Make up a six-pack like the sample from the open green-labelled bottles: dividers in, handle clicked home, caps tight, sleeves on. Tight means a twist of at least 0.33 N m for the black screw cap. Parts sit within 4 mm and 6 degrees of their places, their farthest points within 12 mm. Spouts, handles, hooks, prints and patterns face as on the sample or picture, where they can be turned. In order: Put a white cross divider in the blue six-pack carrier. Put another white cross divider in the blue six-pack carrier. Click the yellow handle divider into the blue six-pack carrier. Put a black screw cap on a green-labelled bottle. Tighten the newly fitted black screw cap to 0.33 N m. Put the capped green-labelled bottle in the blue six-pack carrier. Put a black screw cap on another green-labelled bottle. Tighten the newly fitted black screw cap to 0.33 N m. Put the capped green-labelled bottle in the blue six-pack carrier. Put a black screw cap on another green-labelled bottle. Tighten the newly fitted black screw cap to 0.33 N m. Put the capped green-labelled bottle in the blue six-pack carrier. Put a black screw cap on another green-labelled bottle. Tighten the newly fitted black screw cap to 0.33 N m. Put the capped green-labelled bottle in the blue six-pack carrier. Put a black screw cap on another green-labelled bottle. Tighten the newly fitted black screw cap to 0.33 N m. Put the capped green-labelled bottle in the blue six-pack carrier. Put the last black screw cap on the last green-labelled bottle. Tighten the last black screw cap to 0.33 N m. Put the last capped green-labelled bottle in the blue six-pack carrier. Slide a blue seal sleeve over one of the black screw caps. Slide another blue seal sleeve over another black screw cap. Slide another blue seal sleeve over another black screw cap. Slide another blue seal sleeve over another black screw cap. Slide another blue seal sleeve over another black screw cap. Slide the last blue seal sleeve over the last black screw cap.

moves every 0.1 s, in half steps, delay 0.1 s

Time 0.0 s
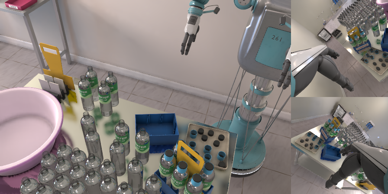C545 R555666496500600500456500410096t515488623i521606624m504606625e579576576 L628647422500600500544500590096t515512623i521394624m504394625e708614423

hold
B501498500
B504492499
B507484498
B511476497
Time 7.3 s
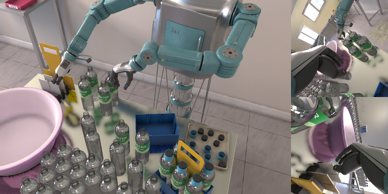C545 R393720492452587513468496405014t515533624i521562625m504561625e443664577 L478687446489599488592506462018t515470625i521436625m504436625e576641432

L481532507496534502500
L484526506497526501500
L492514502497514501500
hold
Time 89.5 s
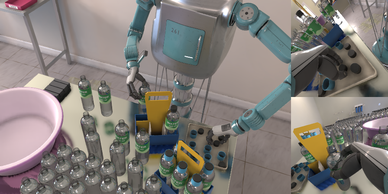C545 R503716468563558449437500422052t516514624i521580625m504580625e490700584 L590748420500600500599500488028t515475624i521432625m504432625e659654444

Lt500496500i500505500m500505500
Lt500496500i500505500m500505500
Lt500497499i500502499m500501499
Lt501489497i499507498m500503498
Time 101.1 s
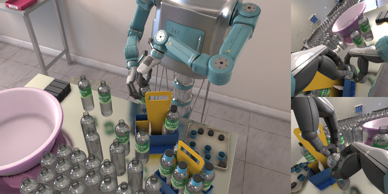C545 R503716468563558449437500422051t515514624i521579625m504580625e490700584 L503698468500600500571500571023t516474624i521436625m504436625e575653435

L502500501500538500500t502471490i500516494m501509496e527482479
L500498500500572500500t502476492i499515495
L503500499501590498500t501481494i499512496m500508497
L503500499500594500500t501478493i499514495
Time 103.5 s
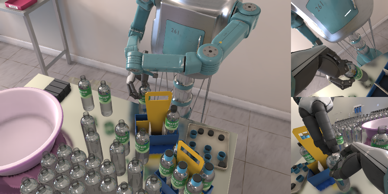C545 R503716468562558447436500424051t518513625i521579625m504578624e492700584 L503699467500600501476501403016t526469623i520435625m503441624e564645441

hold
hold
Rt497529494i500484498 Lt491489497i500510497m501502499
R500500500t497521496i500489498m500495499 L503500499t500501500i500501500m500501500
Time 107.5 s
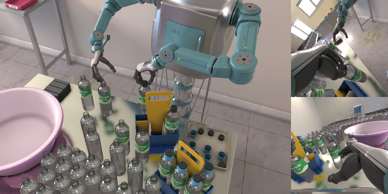C545 R451713499566557451441500420077t516501624i521592625m504592625e460667605 L504698468500600500596500472021t515474624i521438625m504438625e590643426

R395496509500496500500 L497480498t501484496i499511497
R398496497499494502500 L495466497502496501500t501481495i499512496m500508497
R405496475500494500500 L489450491500492500500t502479494i499514495
R414498452502494501500 L481440481500488500500t502478494
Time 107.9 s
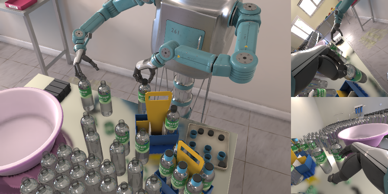C545 R429712498568557454444500417077t515501624i521592625m504592625e454671594 L503692467500600500597500474020t515474624i521439625m504438625e590640426

R430498439502494501500 L472432470500486500500
R446496440499494502500 L466428460500488500500
R464496456 L462426448499492502500
R479496473 L465430435499496502500
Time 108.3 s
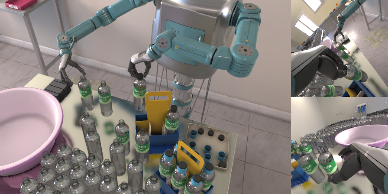C545 R417712486570557457448500415077t516501624i521592625m504592625e448674575 L496678459500600500598500482020t516474624i521439625m504438625e587632426

R490498489502500501500 L474438426
L483448415500502500500
L495462407500504500500
L505472406
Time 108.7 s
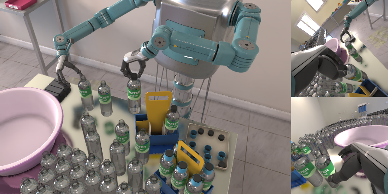C545 R416712485570557457448500415077t516501624i521592625m504592625e447674572 L492667441500600500598500481020t516474624i521439625m504438625e586629427

L516482411
L531490422e524494492
L544498443498496499500
L555502462498494499500
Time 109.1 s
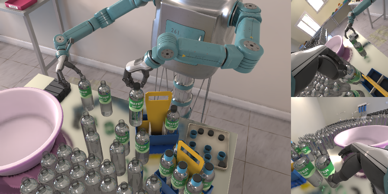C545 R416712485570557457448500415077t516501624i521592625m504592625e448674572 L498666425500600500598500482020t516474624i521439625m504438625e592629425

L563508483500494500500
L565512499500494500500
L562514511
L552510514
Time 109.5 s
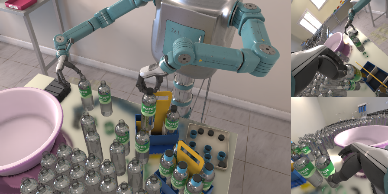C545 R416712485570557457448500415077t516501624i521592625m504592625e448674572 L511668423500600500599500486020t516474624i521439625m504438625e605631423

L541508514
L527504510
L516502505
L508498503
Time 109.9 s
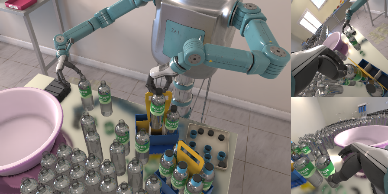C545 R416712485570557457448500415077t516501624i521592625m504592625e448674572 L518670426500600500599500486020t516474624i521439625m504438625e612632422

hold
hold
hold
hold
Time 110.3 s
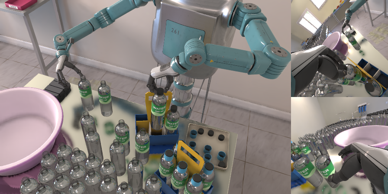C545 R416712485570557457448500415077t516501624i521592625m504592625e448674572 L518670426500600500599500486020t516474624i521439625m504438625e612632422

hold
hold
hold
hold
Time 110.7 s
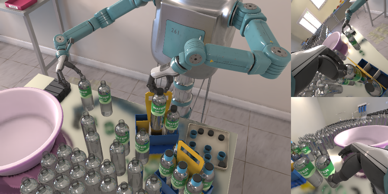C545 R416712485570557457448500415077t516501624i521592625m504592625e448674572 L518670426500600500599500486020t516474624i521439625m504438625e612632422

R510502495 L502504501
R521506490 L502510504t501479493i500515494
R531510482 L506516506500498500500
R538512477e508506510 L506518506e509502501
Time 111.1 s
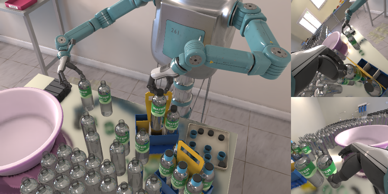C545 R420713483570557457448500415077t516501624i521592625m504592625e449675573 L519672426500600500599500486020t515474624i522439625m504438625e613633422

R539510475 L503522507e504506500
R537510479 L500524504e504510500
R531510482 L500532504e502514501
R523506486t500505500i500497500m500497500 L501534503e502516501
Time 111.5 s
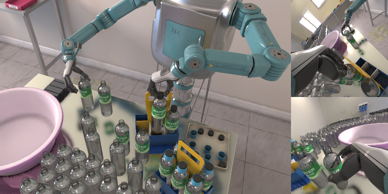C545 R428715478570557457448500415077t516501624i521592625m504592625e450676574 L519678427500600500599500487020t515474624i522439625m504438625e614635423

R513504491t500507500i500495500m500495500 L499542502e499520502
R507502497499500502500t500507500i500495500m500495500 L500548500e503522502
R500500500i500495500m500495500 L500552500e501524503
Rt500505500i500498500m500499500 L499552502e498524503
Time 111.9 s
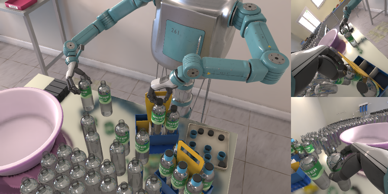C545 R429716477569558457448499415064t516508624i521587625m504587625e451677575 L519689427500600500599500487020t515474624i522439625m504438625e614640423

Rt500512500i500493500m500497500 L499542502e498520503
Rt499500500i500499500m500498500 L500528500t503478493i498514495e499512502
L500518500
Rt499496500 L500514500t502483496i499511497m500506498
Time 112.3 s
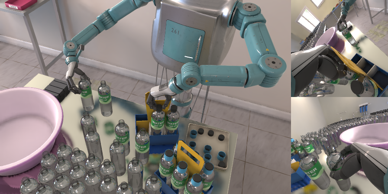C545 R429716477569558457448499415059t515511624i521584625m505584625e451677575 L519696427500600500599500487020t515474624i522439625m504438625e614644424

L499508502t500494499i500504499m500502499
Rt500499500 Lt500501500i501500500m500499500
Lt500501500i500499500
Lt500501500i500498500m500498500
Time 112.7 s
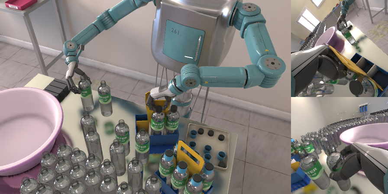C545 R429716477569558457448499415061t515509624i521585625m505584625e451677575 L519697427500600500599500487024t515476624i522438626m504437626e614644424

Lt500502500m500497500
Lt500505500i500493500m500493500
Lt500506500i500492500m500492500
Ri500499500 Lt500503500i499493500
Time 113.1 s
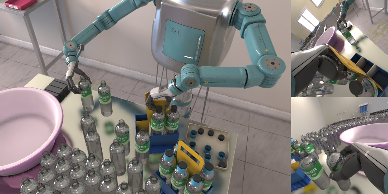C545 R429716477569558457448499415061t515509624i521585625m505584625e451677575 L519697427500600500599500487034t515480624i522432626m504430626e614644424

Lt500499500
Rt500503500i500497500m500497500 L500498500
Rt500506500i500499500m500495500 L500488500
L504476498t500498500
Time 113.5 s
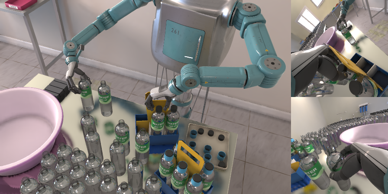C545 R429716477569558457448499415057t515511624i521584625m505582625e451677575 L519697427500600500599500487037t515480624i521428626m504428626e614644424

Rt500501500m499500500 L515462491500506500500
Rt501508500i500494500m500497499 L531456484500512500500
Rt501516498i500488499m500494498 L559462478500520500500
Rt501523496i500484498m500491498 L583474477500526500500
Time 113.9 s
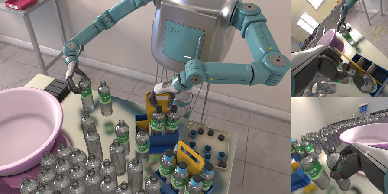C545 R429716477569558457448499415054t515513624i521582625m504582625e451677575 L525689425500600500598500478035t515478624i521428626m504428626e620641423

L600494488500528500500
R500498500t501522496i499484498m500490499 L602514503500528500500
R500492500 L598532513501526498500
R503482502 L592546519501522498500e573502527
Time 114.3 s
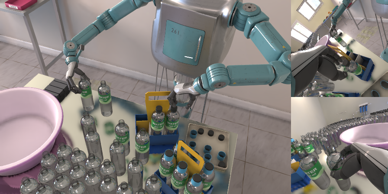C545 R429715477569558457448499415052t514514624i521581625m504581625e450677575 L546690424499600500591500459035t515478624i521428626m504428626e637642428

R513472506 L580562523501518498500
R526466514 L567576526501516498500
R545464526500498500500 L556588528501514498500
R559462533500496500500 L548590528500512500500
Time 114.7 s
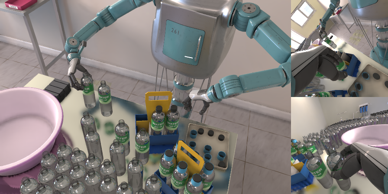C545 R435709480569558457448499415052t513514624i521581625m504581625e450673582 L561706429500600500586500449035t515478624i521428626m504428626e647645433

R570462535 L546592529500510500500
R576464534499496497500 L544592528500508500500
R580468527499494497500 L540586526500508500500
R584474518500494500500t504523496i500486498e496458536 L537576524498508499500
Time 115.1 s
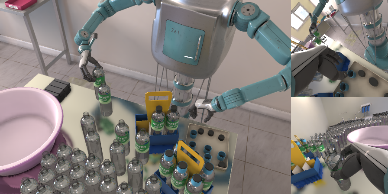C545 R451702487571558459450500413052t513514624i521581625m504581625e451665595 L570725435500600500582501443035t515478624i521428626m504428626e652650437

R587482505500494500500e492460521 L527554517498506499500
R589490498e488468507 L518532509500504500500
R589496488498496499500e487482491 L508516505
R588502480500496500500e489500481
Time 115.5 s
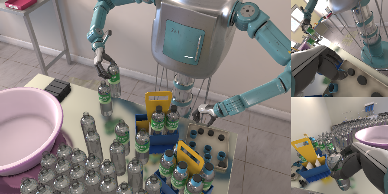C545 R469701487572558462453500412052t514514624i521581625m504581625e448658597 L574733438500600500580500440035t515478624i521428626m504428626e652653439

R582508472500496500500e501534472
R581514466499496497500
R577520461499496497500
R571526455500496500500
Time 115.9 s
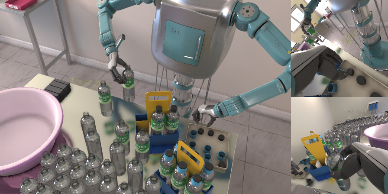C545 R487704480574557464456500410052t514514624i521581625m504581625e452670591 L574733438500600500580500440035t515478624i521428626m504428626e653653439

R566532452500496500500
R559532452500496500500
R549528460
R538522470500498500500
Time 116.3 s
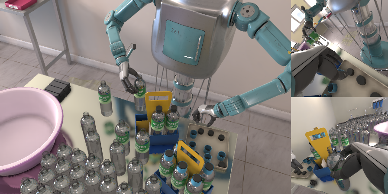C545 R499711470574557466458500409052t514514624i521581625m504581625e461686581 L575733438500600500580500440035t515478624i521428626m504428626e653653439

R525518480
R512518489
R504516498
R500512500
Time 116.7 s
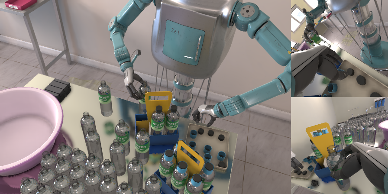C545 R503715467575557466459500409052t514514624i521581625m504581625e465690578 L574733438500600500580500440035t515478624i521428626m504428626e653653439

R499506502 L500500500
hold
hold
hold
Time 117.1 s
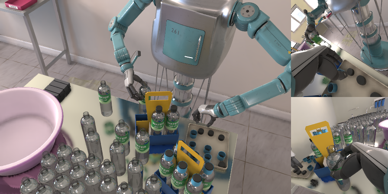C545 R503715467575557466459500409052t515514624i521581625m504580625e465690578 L574733438500600500580500440035t515478624i521428626m504428626e652653438

hold
L500508500
L500518500
L500532500
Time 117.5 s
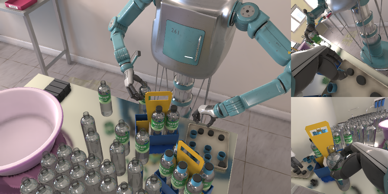C545 R503715468575557466459500409052t515514624i521581625m504580625e465690578 L575735438500600500580500440035t515478624i521428626m504428626e652654438

L498538499
L498538499e484512495
L500534500e486510496
L498530499
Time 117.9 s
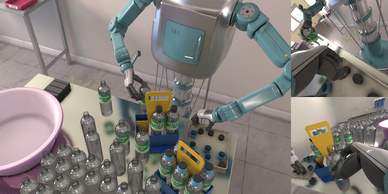C545 R503715468575557466459500409052t516514624i521581625m504580625e465690578 L574743438500600500580500440035t515478624i521428626m504428626e649657438

L500528500t500497500i500504500m500504500
L500526500t500495500i500506500m500506500
L500520500t500495500i500507500m500506500
L500512500t500495500i500507500m500506500
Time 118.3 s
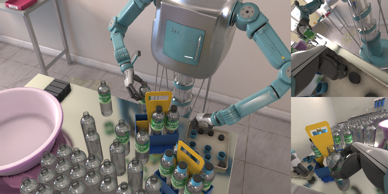C545 R503715468575557466459500409052t516514624i521581625m504580625e465690578 L574748438500600500580500440026t515474624i521434626m504433626e647660438

Rt500523496m501492498 Lt500495500i500507500m500506500
Lt500501500i500501500m500506500
Lt501495499i500505499m500502499
Lt502485496i499510497m501503498
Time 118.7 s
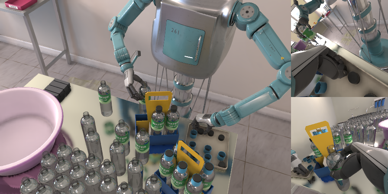C545 R503716468575557466459500409052t516514624i521581625m505580625e465690578 L574748438500600500580500440023t515475625i521437626m504437626e647660438

Lt502477493i499514495m501505497
Lt502476492i499515494m501507497
Lt502476492i499516494m500508497
L500498500
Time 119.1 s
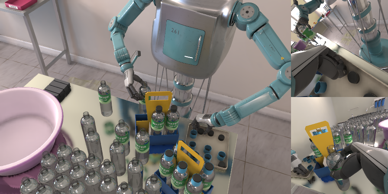C545 R503716468575557466459500409052t516514624i521581625m505580625e465690578 L574749438500600500580500440020t515472624i522438626m504437625e647660438

L500486500
L498472499
L494450501501494498500
L488432504501486498500
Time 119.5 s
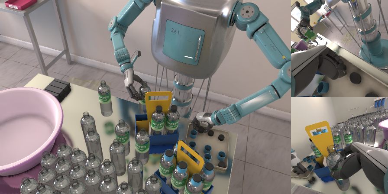C545 R503715468575557466459500409052t515514624i521581625m505580625e465690578 L574743438500600500581500442020t515472624i522438626m504437625e649657438

L479428508502476497500
L469434511505468496500
L465438513506464494500
L463438514506464494500
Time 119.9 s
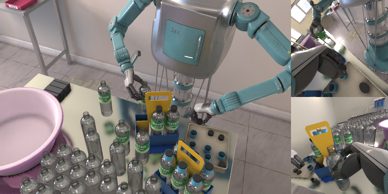C545 R503715468575557466459500409052t515514624i521581625m505580625e465690578 L568728440503600503592498460020t515472624i522438626m504437625e652651438

L457438515506462494500
L450438518508462495500
L444440521508462495500
L437440524506462494500e461496475
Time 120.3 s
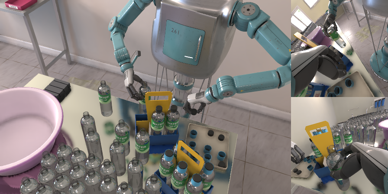C545 R503715468575557466459500409052t515514624i521581625m505580625e465690578 L558715444506599508599496486020t515472624i522438626m504437625e649649435

L431440527505462496500
L424440530505462496500
L419440531506462494500
L416440532506462494500
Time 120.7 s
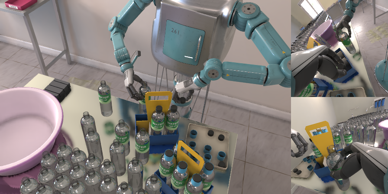C545 R503715468575557466459500409052t515514624i521581625m505580625e465690578 L543703450507599513599492513020t515472624i522438626m504437625e634650429

L416438532505462496500
L417440533505462496500e387488480
L419444531508464495500
L421450530506464494500
